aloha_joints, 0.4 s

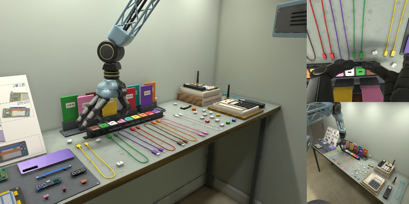R joints -49 73 16 73 -22 36 -48, 466 679 892, -3 3 -100, -50 87 4, 18, tips 0 -22 158, 30 125 157, 0 19 160, -30 125 157. Torso joints 769. Base. Camera -398 589 1231, 95 -9 -29, -9 -100 0
[-0.855, 1.278, 0.273, 1.276, -0.383, 0.622, -0.846, 0.12, 0.000, -0.022, 0.158, 0.030, 0.125, 0.157, 0.000, 0.019, 0.160, -0.030, 0.125, 0.157, 0.769, 0.000, 0.000, 0.000]

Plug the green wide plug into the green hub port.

[-0.874, 1.323, 0.270, 1.232, -0.385, 0.611, -0.838, 0.11, 0.000, -0.021, 0.158, 0.030, 0.125, 0.157, 0.000, 0.019, 0.159, -0.030, 0.125, 0.157, 0.769, 0.000, 0.000, 0.000]
